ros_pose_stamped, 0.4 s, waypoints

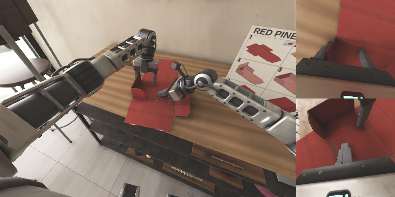R 502 35 878, 26 68 -69, 94 -34 1, 0. L 578 123 876, -6 2 -100, -1 -100 -2, 78. Base. Head 11 47. Camera 112 16 1253, 67 14 -73, 20 -98 0
right_pose: {position: {x: 0.5021, y: 0.0352, z: 0.8781}, orientation: {x: -0.751, y: -0.528, z: -0.327, w: 0.223}}
right_gripper: {position: 0.0000}
left_pose: {position: {x: 0.5781, y: 0.1227, z: 0.8756}, orientation: {x: -0.999, y: 0.007, z: 0.032, w: 0.010}}
left_gripper: {position: 0.0781}
base: {forward: 0.0000, left: 0.0000, turn_left: 0.000}
head: {pan: 0.200, tilt: 0.819}

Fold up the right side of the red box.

right_pose: {position: {x: 0.5041, y: 0.0163, z: 0.9034}, orientation: {x: -0.819, y: -0.435, z: -0.307, w: 0.214}}
right_gripper: {position: 0.0110}
left_pose: {position: {x: 0.5808, y: 0.1219, z: 0.8567}, orientation: {x: -0.999, y: -0.004, z: 0.035, w: 0.027}}
left_gripper: {position: 0.0745}
base: {forward: -0.0001, left: 0.0001, turn_left: 0.000}
